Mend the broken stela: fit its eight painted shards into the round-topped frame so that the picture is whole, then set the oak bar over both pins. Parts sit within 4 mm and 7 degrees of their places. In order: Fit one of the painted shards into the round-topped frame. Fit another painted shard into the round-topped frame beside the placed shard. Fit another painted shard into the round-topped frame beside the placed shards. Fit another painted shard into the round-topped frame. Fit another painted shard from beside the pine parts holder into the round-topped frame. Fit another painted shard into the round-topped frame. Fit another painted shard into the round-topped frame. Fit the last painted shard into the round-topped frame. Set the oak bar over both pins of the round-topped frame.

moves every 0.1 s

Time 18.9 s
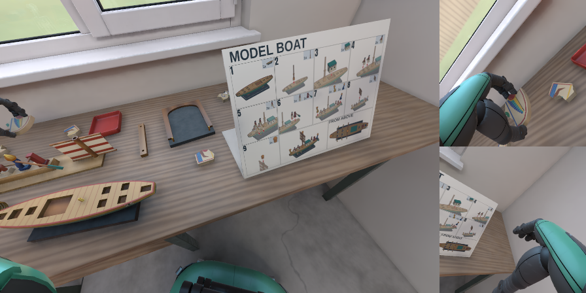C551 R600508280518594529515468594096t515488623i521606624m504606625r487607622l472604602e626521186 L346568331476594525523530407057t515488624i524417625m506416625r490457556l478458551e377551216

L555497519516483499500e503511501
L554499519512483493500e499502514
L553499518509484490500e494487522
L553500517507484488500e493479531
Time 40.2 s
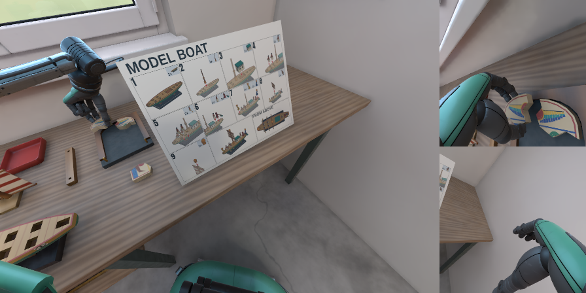C551 R600508280518594529515468594096t515488623i521606624m504606625r487607622l472604602e626522186 L396580343491597477592499460046t514485624i524425625m506423625r490458556l478458551e387528266

L502501499499500501500
L504502498499499501500
L504503498t502488498m499507498
L503503499499499500500
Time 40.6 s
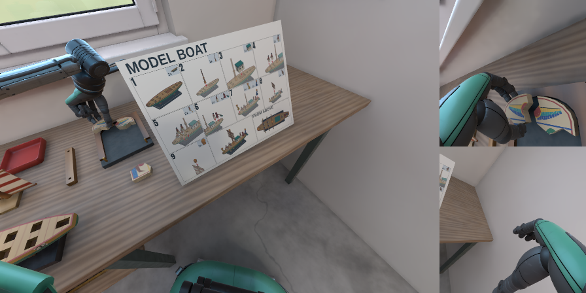C551 R600508280518594529515468594096t515488623i521606624m504606625r487607622l472604602e626522186 L397581342491597476592499461046t515485624i524425625m506424625r490458556l478458551e387528267

L502503499
L501504500
L500504500
L500504500
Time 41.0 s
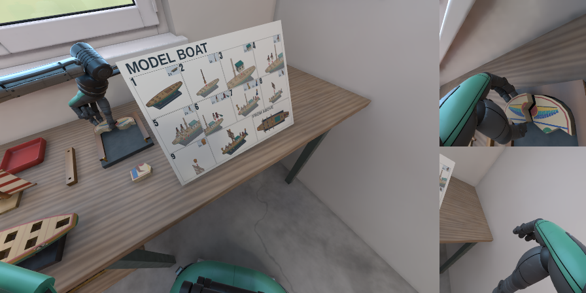C551 R600508280518594529515468594096t515488623i521606624m504606625r487607622l472604602e626522186 L398583342491596475592499461046t516485624i524425625m506424625r490458556l478458551e388528268

L502502501
L504500502t499488499e503497504
L505499503e504495505
L504499502501500501500
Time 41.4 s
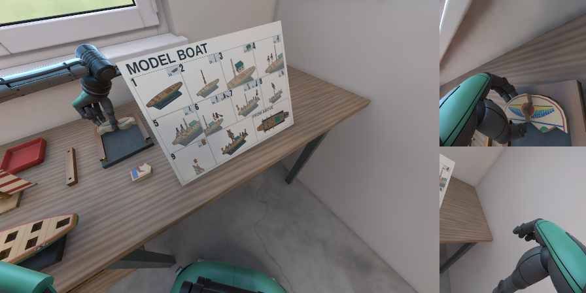C551 R600508280518594529515468594096t515488623i521606624m504606625r487607622l472604602e626522186 L399584343491596475592499461046t515485624i524425625m506424625r490458556l478458551e389527269

L503500501502500503500
L503502499503500506500
L500499500500500500500
hold
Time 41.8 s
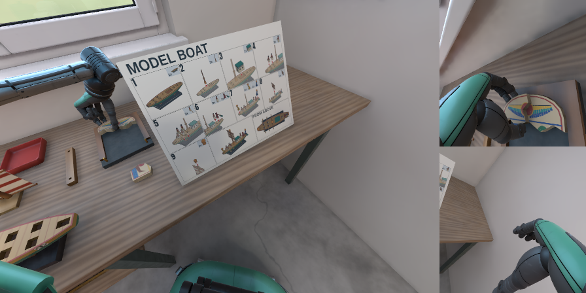C551 R600508280518594529515468594096t515488623i521606624m504606625r487607622l472604602e626522186 L400584343488596476592502461046t514485624i524425625m506423625r490458556l478458551e389528270

hold
hold
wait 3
L501500500501500502500
L502501499502500504500
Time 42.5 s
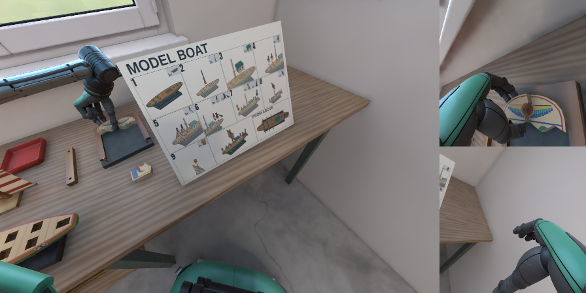C551 R600508280518594529515468594096t515488623i521606624m504606625r487607622l472604602e626522186 L400584343488596477592502461046t514485624i524425625m506423625r490458556l478458551e389528270

L502502499503500506500
L502503499503500506500
L502503499502500505500
L501503499
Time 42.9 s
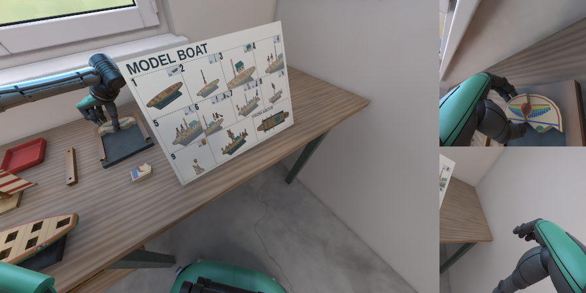C551 R600508280518594529515468594096t515488623i521606624m504606625r487607622l472604602e626522186 L400585343480596480592512461046t514484624i524425625m505423625r490458556l478458551e389528270

L500499500500500499500
L500498500499500499500
hold
hold
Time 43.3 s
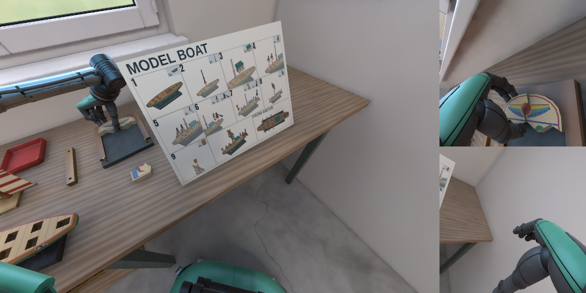C551 R600508280518594529515468594096t515488623i521606624m504606625r487607622l472604602e626522186 L400585343480596480592511461046t514484624i524425625m505423625r490458556l478458551e390528270

hold
hold
L501499500501500501500t502488498
hold
hold
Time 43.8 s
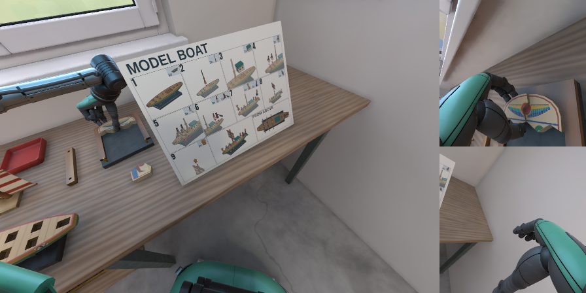C551 R600508280518594529515468594096t515488623i521606624m504606625r487607622l472604602e626522186 L400585343479596480591512461046t514484624i524425625m505423625r490458556l478458551e390528270

L501501500
L501502500
L501502500
L500502500
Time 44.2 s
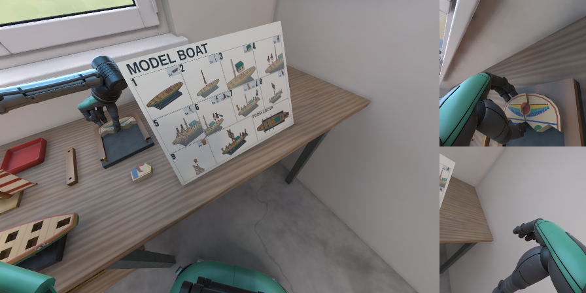C551 R600508280518594529515468594096t515488623i521606624m504606625r487607622l472604602e626522186 L400586343479596480591512461046t514484624i524424625m505423625r490458556l478458551e390528270

L500499500
hold
hold
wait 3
Lt501493499i499504500m500505499
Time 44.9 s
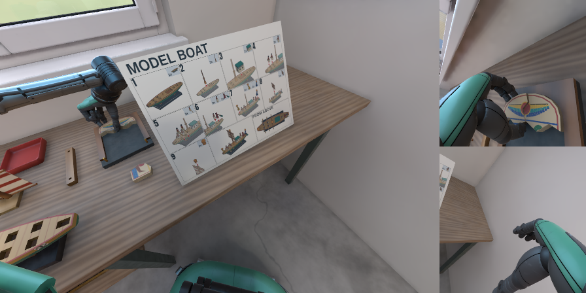C551 R600508280518594529515468594096t515488623i521606624m504606625r487607622l472604602e626522186 L400585343479596480591512461046t515484624i524424625m505423625r490458556l478458551e390528270

L501498500t500499500i500501500m500501500
L501497500t500501500i500499500m500499500
L501497500t500501500i500498500m500498500
Lt500502500i500498500m500498500
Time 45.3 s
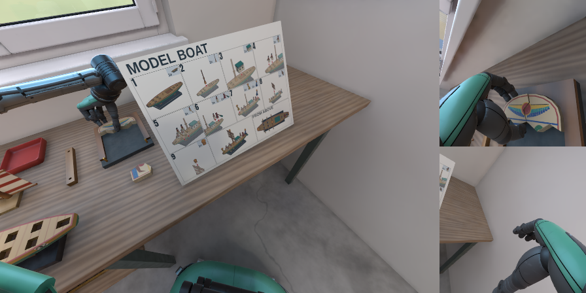C551 R600508280518594529515468594096t515488623i521606624m504606625r487607622l472604602e626522186 L400585343479596481591512461049t514486624i524423625m505421626r490458556l478458551e390528270

Lt500503500i500497500m500497500
Lt500504500i500495500m500496500r500502503l500501501
Lt501503500i500495500r500502506l501502505
Lm501498500r500501505l500502504
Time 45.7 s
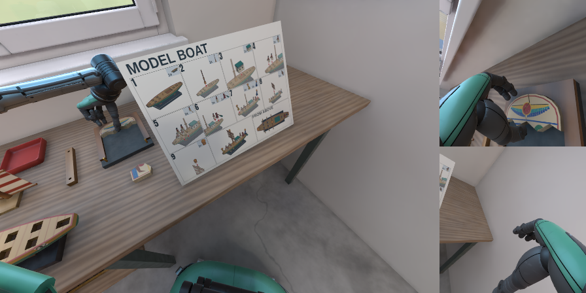C551 R600508280518594529515468594096t515488623i521606624m504606625r487607622l472604602e626522186 L400585343479596480591512461056t514489624i524418625m506418625r490459558l478459552e390528270

Lr500500503l501501506
L500497500r500500502l500501504
L500492500r500500502l501501504
L500485499r500500502l500500502
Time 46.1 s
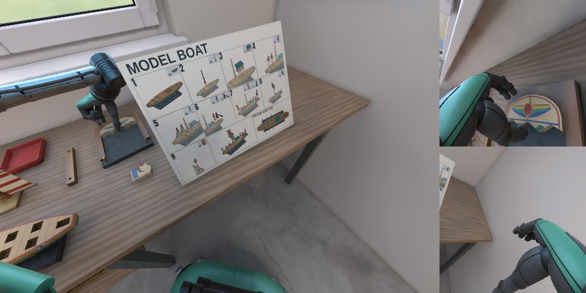C551 R600508280518594529515468594096t515488623i521606624m504606625r487607622l472604602e626522186 L400583343479596480591512461058t515490624i524417625m506417625r490459562l478461558e389528270

L500480499r500500502
L496471498504502500500r500500502l500500501
L490461495512506500500r500500502
L482458490518508500500
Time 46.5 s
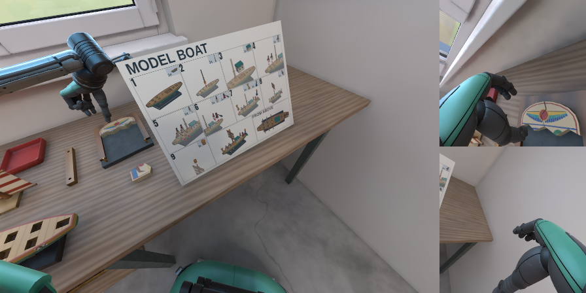C551 R600508280518594529515468594096t515488623i521606624m504606625r487607622l472604602e626521186 L399573343479597486590514460058t515490624i524417625m506417625r490459565l478461559e386527265

L476461487522510500500
L473463485524511501500
L472463485524511502500
L475467488519509503500
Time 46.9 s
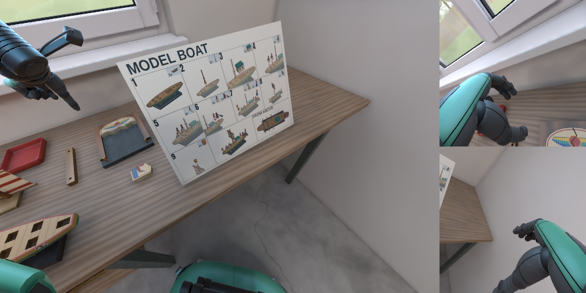C551 R600508280518594529515468594096t515488623i521606624m504606625r487607622l472604602e626522186 L388554338478594526582532453058t515490624i524417625m506417625r490459565l478461560e376533241

L480474491510505502500
L487483495504502501500
hold
L499499500
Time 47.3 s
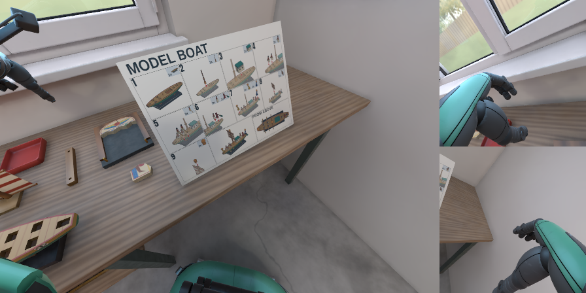C551 R600508280518594529515468594096t515488623i521606624m504606625r487607622l472604602e626522186 L381546336478591536579538452058t515490624i524417625m506417625r490459565l478461560e375536233

hold
hold
B500501504
B500504514
B500508528
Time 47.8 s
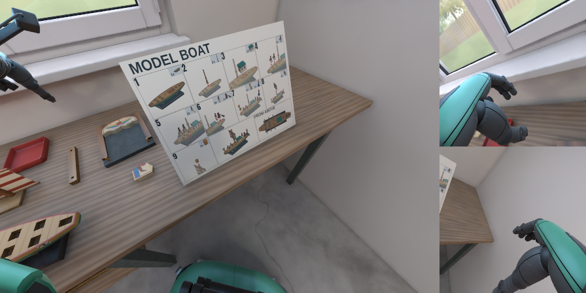C551 R600508280518594529515468594096t515488623i521606624m504606625r487607622l472604602e625522187 L382546336478591536579538453058t515490624i524417625m506417625r490459565l478461560e374536232

B500511542
B500515554
B500517564
B500519570
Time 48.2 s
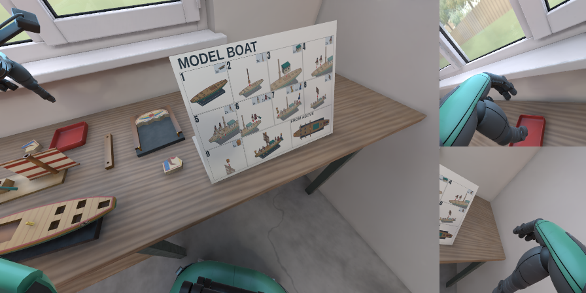C551 R600508280518594529515468594096t515488623i521606624m504606625r487607622l472604602e626522186 L382546336478591536579538453058t515490624i524417625m506417625r490459565l478461560e375536233

B500519572
B500519571
B500518568
B500517561
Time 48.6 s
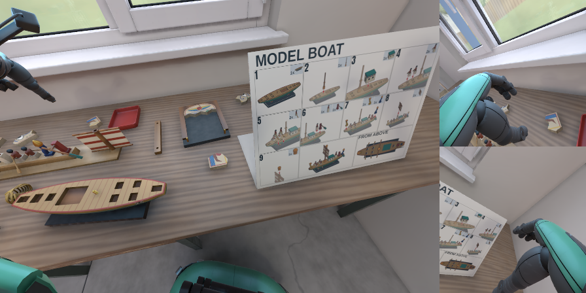C551 R600508280518594529515468594096t515488623i521606624m504606625r487607622l472604602e626522186 L382546336478591536579538453058t515490624i524417625m506417625r490459565l478461560e375536233

B500514551
B500510538
B500506523
B500502509
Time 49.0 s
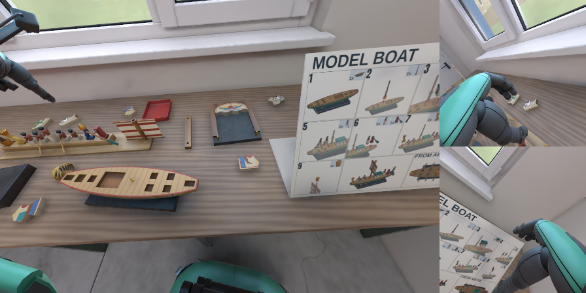C551 R600508280518594529515468594096t515488623i521606624m504606625r487607622l472604602e627522186 L382547336478591536579538453058t515490624i524417625m506417625r490459565l478461560e375536233

hold
hold
hold
hold
